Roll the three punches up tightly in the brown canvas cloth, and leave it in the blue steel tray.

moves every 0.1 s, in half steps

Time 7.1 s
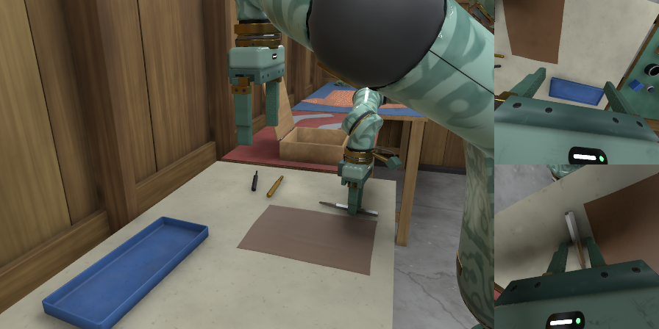C520 R565607451500600500450500413036e596540515 L504538385500600500460500408110e522499318

hold
hold
hold
R500500500500500500464
hold
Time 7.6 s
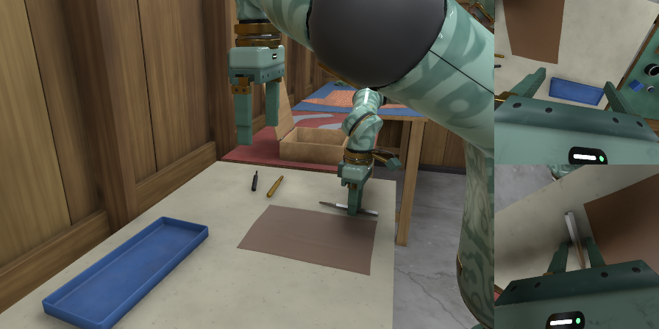C520 R565607451500600500450500413019e596541515 L504538385500600500460500408110e522499318

hold
hold
R501486497
R501462497
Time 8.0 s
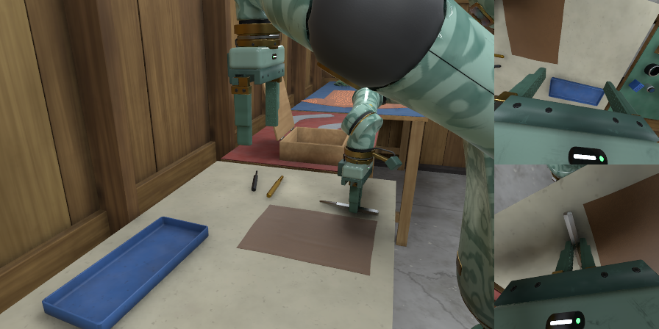C520 R565606451500600500450500413014e596540515 L504538385500600500460500408110e522499318

R488444490500516500500
R466442476500540500500
R443458461500562500500
R428480450500578500500
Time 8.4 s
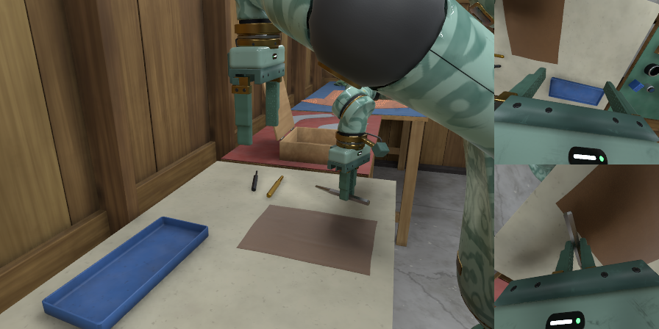C520 R556596445501600500424500435014e589536511 L504538385500600500460500408110e522499318

R422496446500586500500
R420500444501590502500e439532439
R420502444500590504500
R420502446499588503500
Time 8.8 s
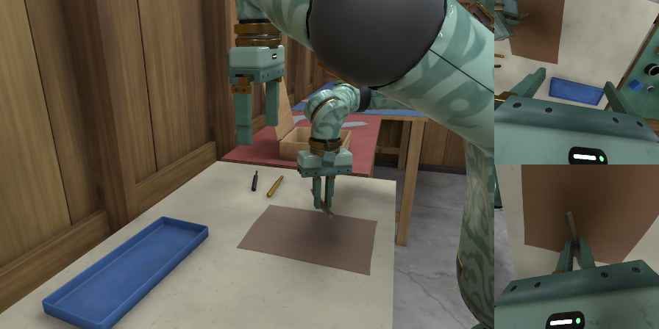C520 R539596433501600500400501496014e576542497 L504538385500600500460500408110e522499318

R424510449501580502500
R429524454501568502500
R449536466501546504500
R475542484500522504500
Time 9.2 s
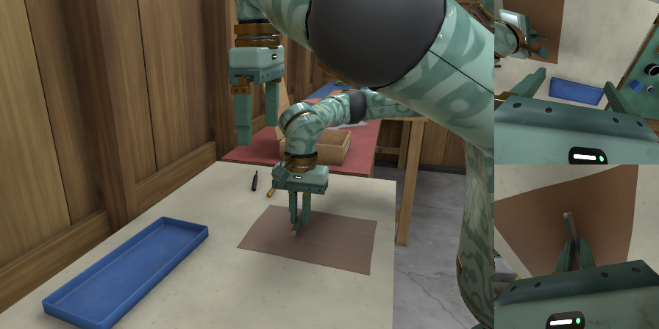C520 R526602425501600500407501538014e567547484 L504538385500600500460500408110e522499318

R492538496
R499528503
R501516502500498500500
hold
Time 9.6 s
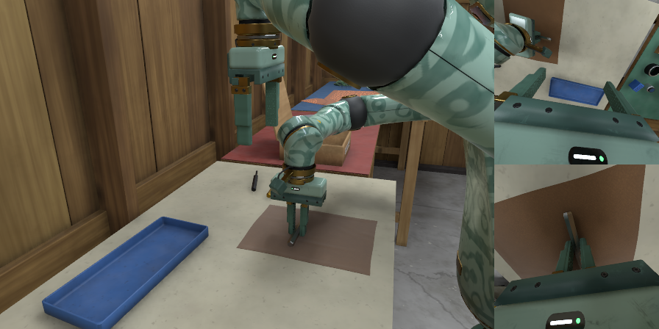C520 R526607425500600500408500538014e568551483 L504538385500600500460500408110e522499318

hold
hold
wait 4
R502498499500500500515
R502498499500500500507
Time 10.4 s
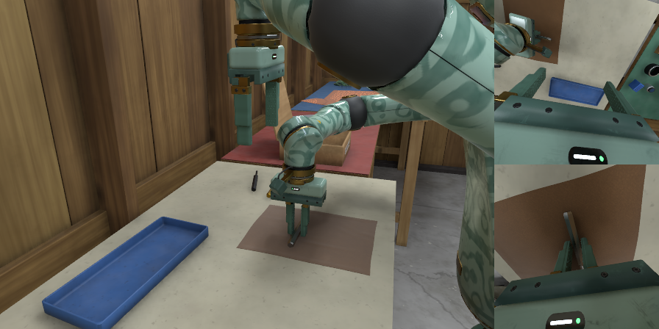C520 R526607425500600500408500538030e568551483 L504538385500600500460500408110e522499318

hold
hold
R501480502
R500448506
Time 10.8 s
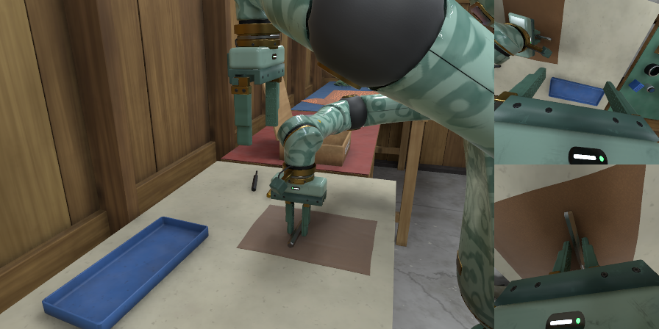C520 R526606425500600500407500538021e568550483 L504538385500600500460500408110e522499318

R498432530500500500504e505462524
R492442571e521466545
R488462605500498500503e536472561
R484480619
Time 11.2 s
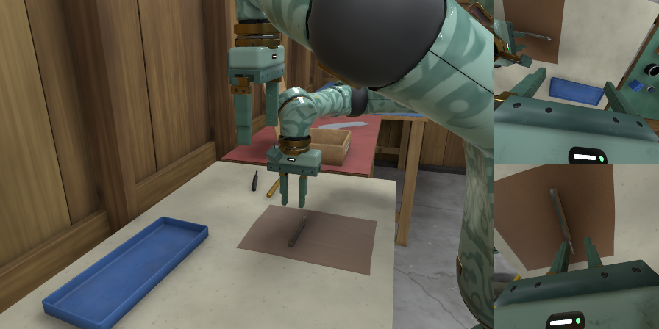C520 R524594438500600500407500538029e572542492 L504538385500600500460500408110e522499318

R485490621500498500504
R485492621
R486492623500498500504
R485492621
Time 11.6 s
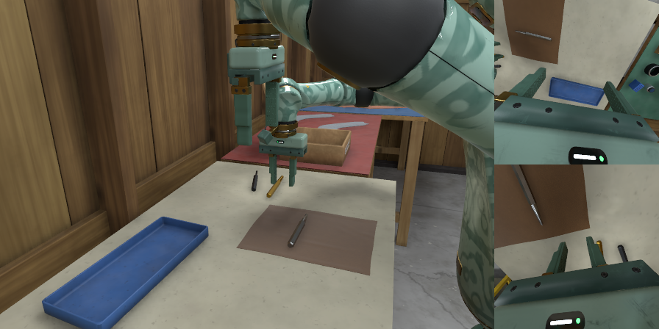C520 R521593465500600499407500536037e581539504 L504538385500600500460500408110e522499318

R485492614500498500504
R486492606
R490494576
R496496536
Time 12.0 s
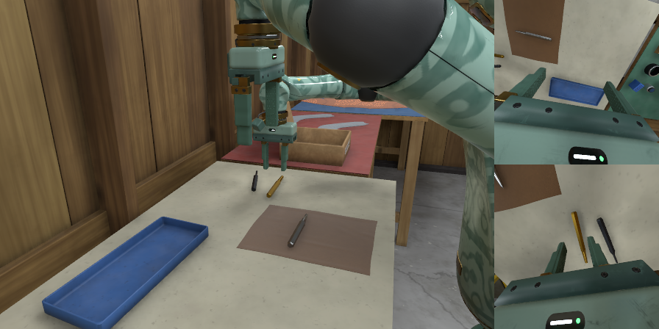C520 R518591486500600499406501535041e586536508 L504538385500600500460500408110e522499318

hold
R502498499503500501500
hold
hold
